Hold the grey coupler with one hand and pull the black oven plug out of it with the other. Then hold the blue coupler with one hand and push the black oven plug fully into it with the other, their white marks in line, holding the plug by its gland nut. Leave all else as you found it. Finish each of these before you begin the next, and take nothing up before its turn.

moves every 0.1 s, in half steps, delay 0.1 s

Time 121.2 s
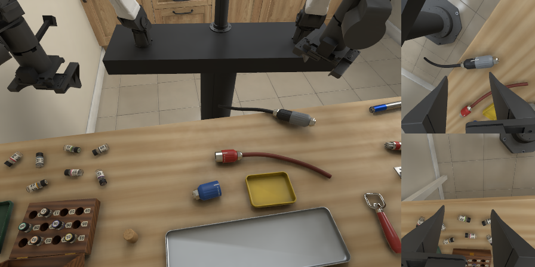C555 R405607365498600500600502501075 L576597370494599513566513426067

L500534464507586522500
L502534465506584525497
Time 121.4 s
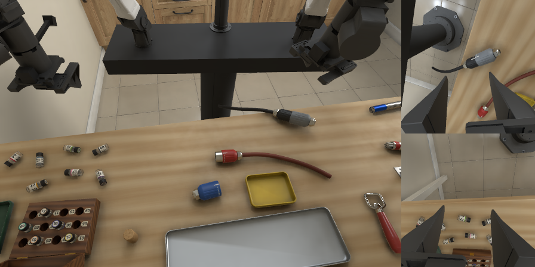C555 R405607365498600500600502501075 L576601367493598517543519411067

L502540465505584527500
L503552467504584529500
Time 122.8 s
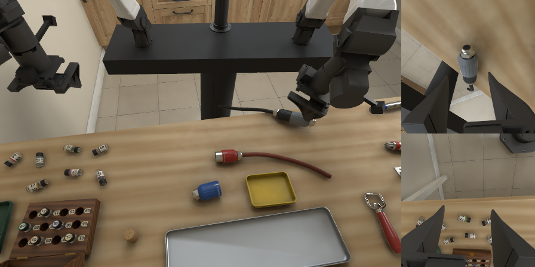C555 R405607365498600500600502501075 L576623356485594530449519416064

L496516511495504496494
L497528514493504495500
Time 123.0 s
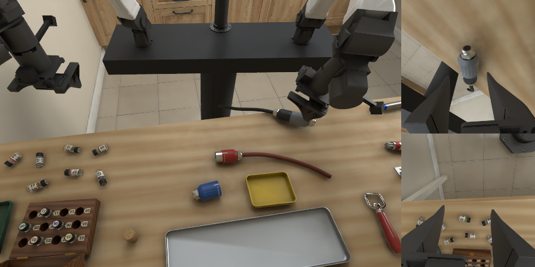C555 R405607365498600500600502501075 L576625356486594530449519416056

L496536511491504495500
L497546509495504496500
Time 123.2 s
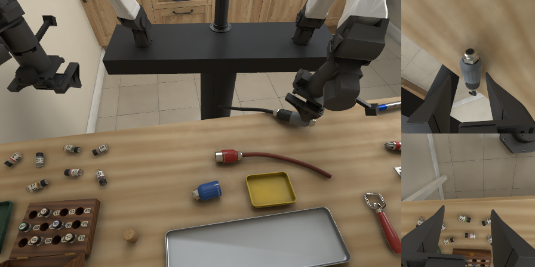C555 R405607365498600500600502501075 L576629358488595529448519417056

L497548508499502497500
L499540504503500499500
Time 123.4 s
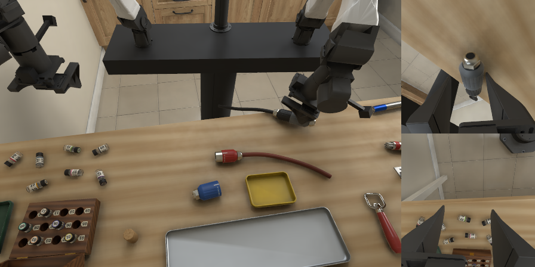C555 R405607365498600500600502501075 L576633359489595528447518417056

L502534507
L503528510
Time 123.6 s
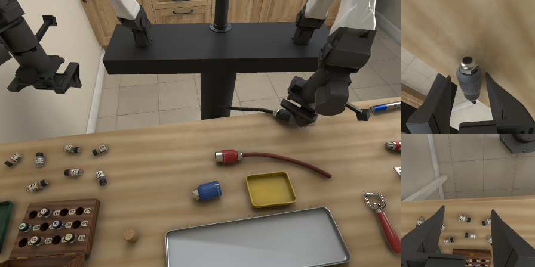C555 R405607365498600500600502501075 L576635358489596527447517417056

hold
hold
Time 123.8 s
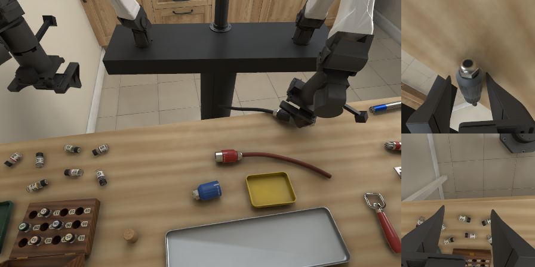C555 R405607365498600500600502501075 L576637359489595528447518417056

L500510506
L500510506503500499460
L502510507503500499460
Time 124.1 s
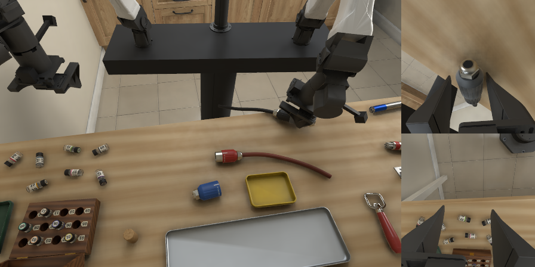C555 R405607365498600500600502501075 L576637359489595528447518417056

L502510505503500499460
L500510506503500499490
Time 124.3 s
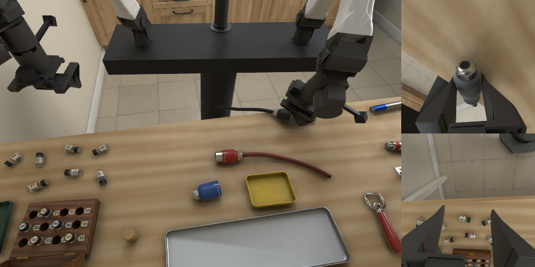C555 R405607365498600500600502501075 L576637359489595528447518417039

L500510506503500499490
L502510507503500499490
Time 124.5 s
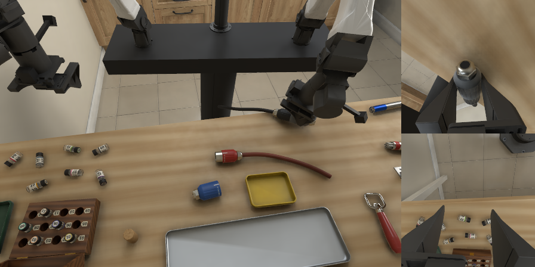C555 R405607365498600500600502501075 L576637359489595528447518417039

L500510506
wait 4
R520494499494490500496 L495482502499498502500
R544486497487478500481 L487452500498496506500
R580474497478462501500 L483422500497494508500
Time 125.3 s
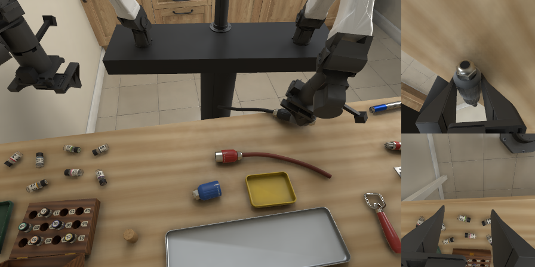C555 R406607365498600499600502502071 L576637359489595528447518417039

R610462495471448502486 L477398498495492509500
R632458494466438505500 L470386494492488510500
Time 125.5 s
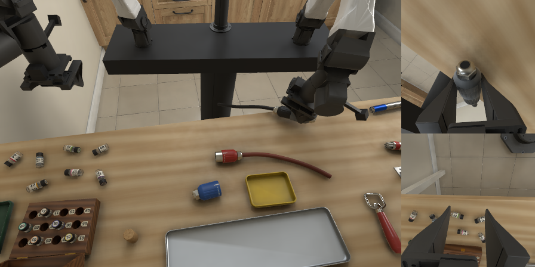C555 R412605364498600494599502512056 L575633360488595530448520417039

R639462497464434504500 L466392494492484510500
R642474502463432502500 L458414493491480512500
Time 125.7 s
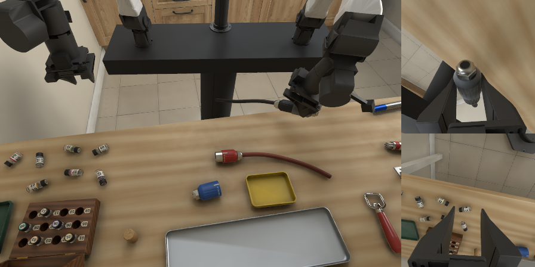C555 R424601363499599483595506531042 L574625360486595528450518415039

R645486506464430500500 L451436495493476514500
R647494506464428500500 L445454504495472515500
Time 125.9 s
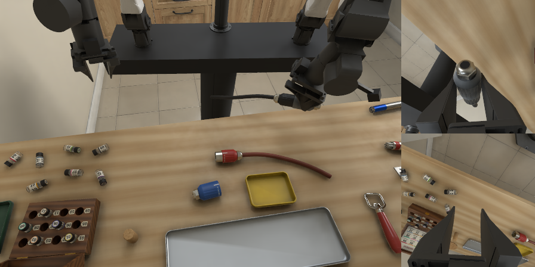C555 R437599362503596472586512549042 L571618359483595525455515412039

R649498507464428500500 L443462509496470516500
R649498507463430497500 L442460507494468517500
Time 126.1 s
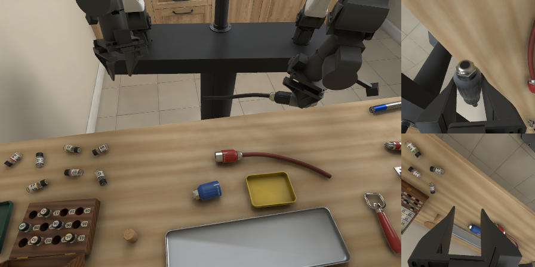C555 R451598362510592462573519566042 L567616359478595523462513408039

R647496506463430495500 L441460504493468519500
R649494505462430495500 L441462504495468519500
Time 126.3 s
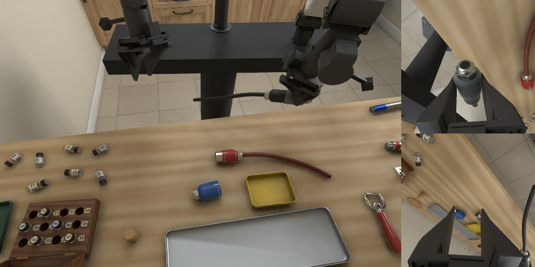C555 R464598363520587455557527577042 L563614359473594519471511405039

R651494506460430494500 L439464504495470519500
R652502508462430495500 L440464502493470519500
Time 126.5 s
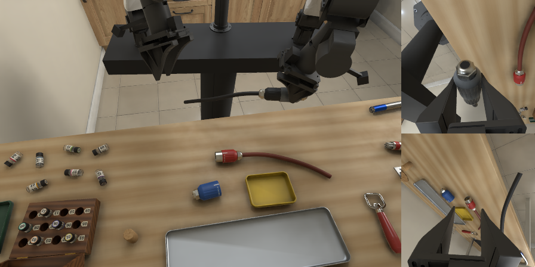C555 R478597362531581450540536584042 L559612359468594515481509402039

R651510512464430493500 L441460500493470519500
R648514509465434492500 L439458497493472521500
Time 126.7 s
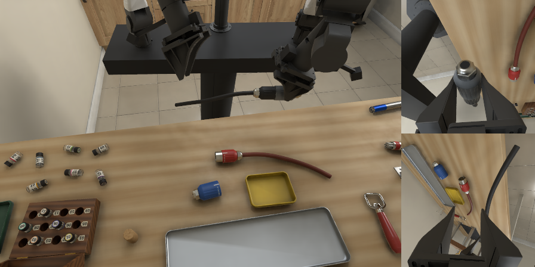C555 R492597362544574449522547586042 L555610359464593511490508401039

R638518505467440492500 L441458498491474520500
R615518495473452492500 L449464499491480518500
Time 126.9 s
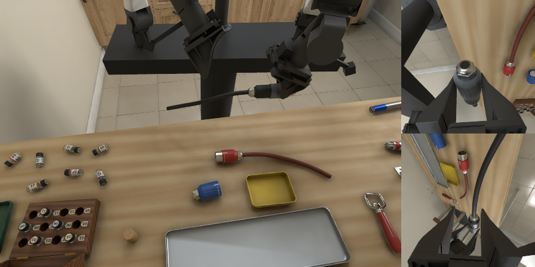C555 R506597363557566451506557582042 L551608359460592506499506400039

R586520484479466493500 L460468498493486514500
R551520478
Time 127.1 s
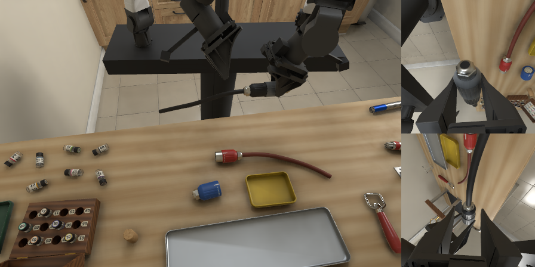C555 R519598361568558455493566575042 L547607360457590501508505400039

R521518476494494498500
R512510483498498499500 L482476496494500511500
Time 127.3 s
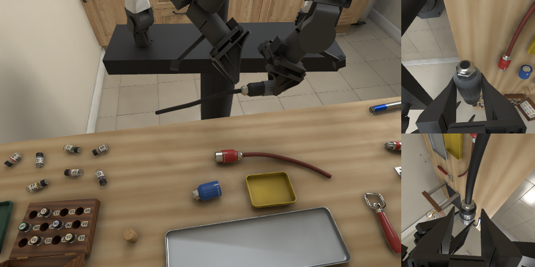C555 R522600360570556456491568573042 L546606360457590500510505401039

hold
R506494489
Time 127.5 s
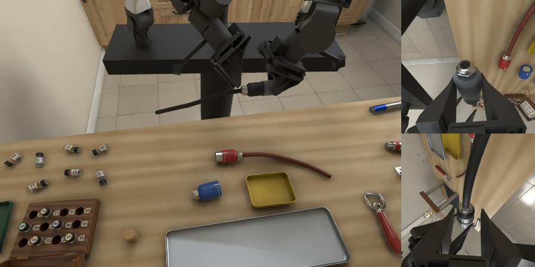C555 R523602359570557456490568573042 L546607360457590501510506401039

hold
R507494492
R515504495494494500500
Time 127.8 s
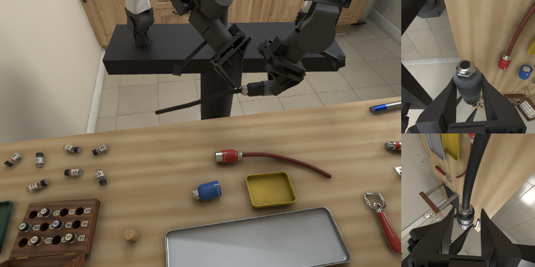C555 R522602359570557456490568573042 L546607360457590501510505401039

R523514496489490500497
R523512485487492500500
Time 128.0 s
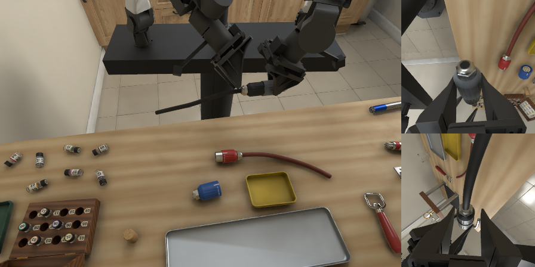C555 R523602359570557456490569572042 L546607360457590501510505401039

R521508478488494498497
R514510479
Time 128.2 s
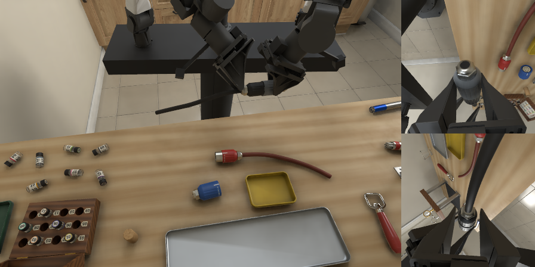C555 R525603357571554455489572569039 L546607360457590501510505401039

R512512485
R509506488
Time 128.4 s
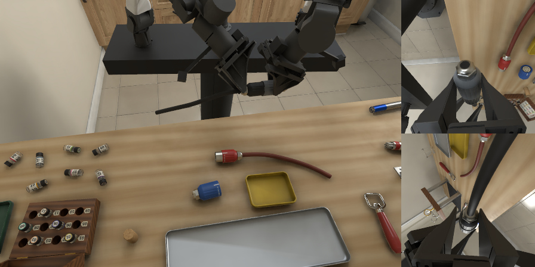C555 R526604355572553455488573567036 L546607360457590501510505401039

hold
hold
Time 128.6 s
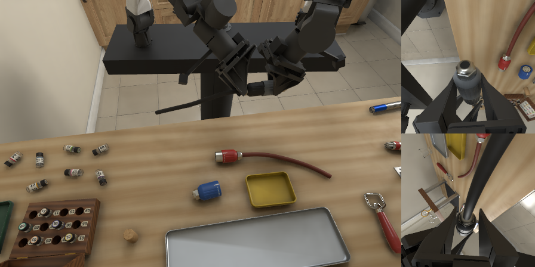C555 R526605355571554455487573568036 L546607360457590501510505401039

R506490489497500497464
hold
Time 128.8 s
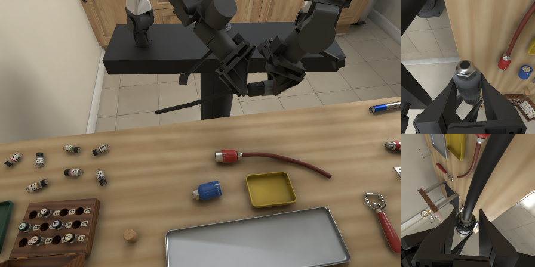C555 R526605355571554455487573568036 L546607360457590501510505401039

hold
hold
